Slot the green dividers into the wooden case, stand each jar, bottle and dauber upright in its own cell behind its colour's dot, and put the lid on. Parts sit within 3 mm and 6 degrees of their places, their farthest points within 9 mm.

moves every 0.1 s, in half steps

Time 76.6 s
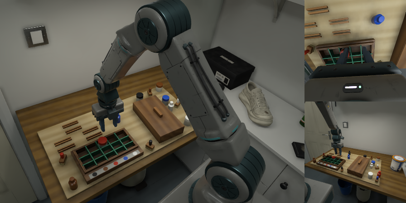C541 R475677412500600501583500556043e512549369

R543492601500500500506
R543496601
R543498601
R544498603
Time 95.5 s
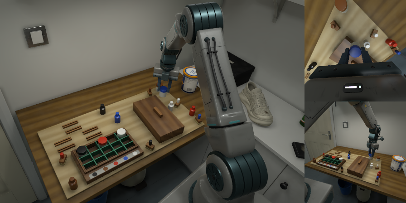C541 R529668465500600501598500482035e539557397

R436472422499502498500
R433490417
R432498416500502500500
R430500417500504500500
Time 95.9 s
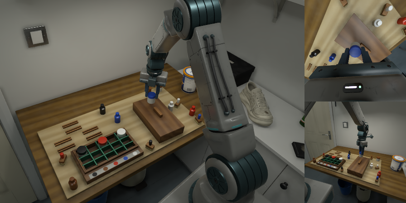C541 R514666448501600501598500480035e533549385

R429500415
R431500414498502501500
R432498416
R430500417500502500500
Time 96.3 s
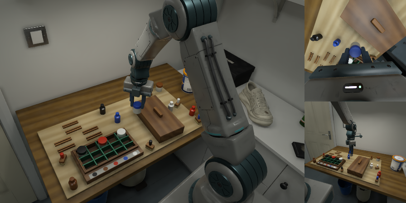C541 R499666430500600501598500478035e526544374

R430502417500502500500
R431502414
R432504416498502501500
R434514419
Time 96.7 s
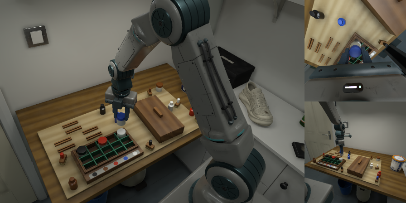C541 R483667412500600501597500477035e520542364

R449536438500502500500
R466554460500502500500
R483552482
R494538494
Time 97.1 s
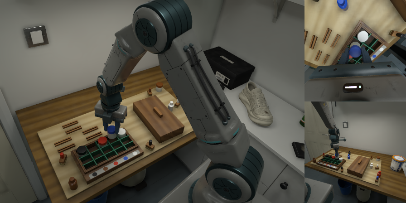C541 R477677404500600501597500476035e512546363

R500518500
hold
R500500500
hold
R500502500
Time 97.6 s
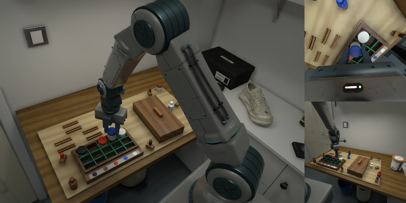C541 R477678404500600501597500476035e511548364

R502512499
R502524499
R500530500
R501528502
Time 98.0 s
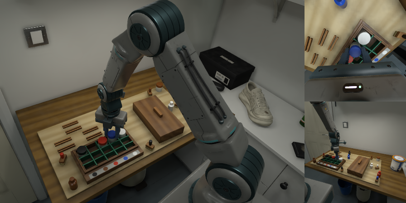C541 R477684404500600501597500476035e508551366

R501522502
R500514500
R500508500
hold
